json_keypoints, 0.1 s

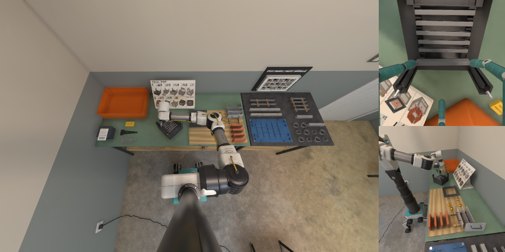R 578 198 907, 19 18 -97, -22 97 13, 113, tips 0 -65 200, 59 35 199, -48 28 200. Base. Camera 37 -6 1975, 39 -2 -92, -7 -100 0
{"arm": {"points": [555.3, 176.5, 1022.7, 592.8, 133.2, 898.0, 563.0, 262.0, 915.6], "thumb": [0.0, -65.1, 199.6], "index": [59.1, 35.1, 199.3], "middle": [-48.0, 27.7, 199.8]}, "base": [0.0, 0.0, 0.000]}

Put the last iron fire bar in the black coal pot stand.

{"arm": {"points": [555.7, 176.6, 1022.8, 590.8, 143.2, 899.4, 565.6, 252.2, 914.3], "thumb": [0.0, -52.1, 199.6], "index": [41.1, 20.1, 199.3], "middle": [-39.0, 22.7, 199.8]}, "base": [0.0, -0.1, 0.000]}
